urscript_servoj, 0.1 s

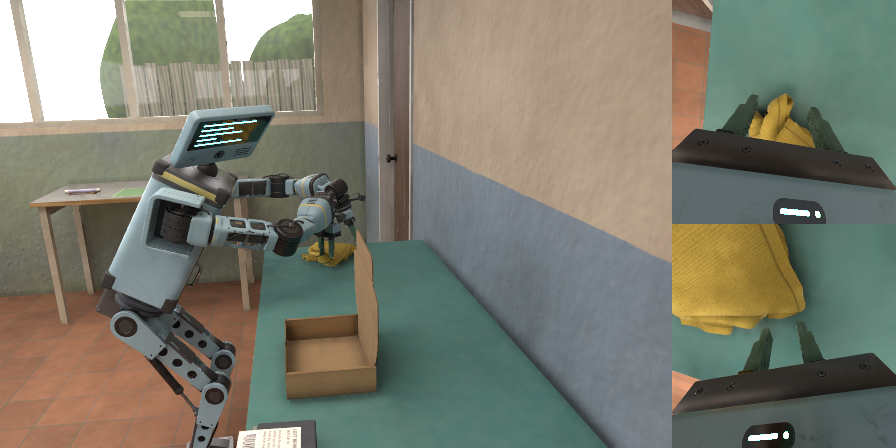R joints 102 -10 -68 62 62 -103 19, 533 95 55, -1 0 -100, 73 -69 0, 35. L joints 112 35 -81 83 -112 80 -133, 662 218 82, 34 0 -94, 0 -100 -1, 69. Torso joints 365. Base. Camera 400 -1762 693, 9 96 -27, 99 -10 -3
servoj([1.7865, -0.1700, -1.1805, 1.0860, 1.0877, -1.7997, 0.3261]) # right
rq_move(174) # right
servoj([1.9602, 0.6138, -1.4120, 1.4423, -1.9490, 1.4018, -2.3139]) # left
rq_move(95) # left
set_torso([0.365])
set_base([0.000, 0.000, 0.0000])

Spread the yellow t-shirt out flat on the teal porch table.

servoj([1.7697, -0.1896, -1.1960, 1.0354, 1.0679, -1.7614, 0.2856]) # right
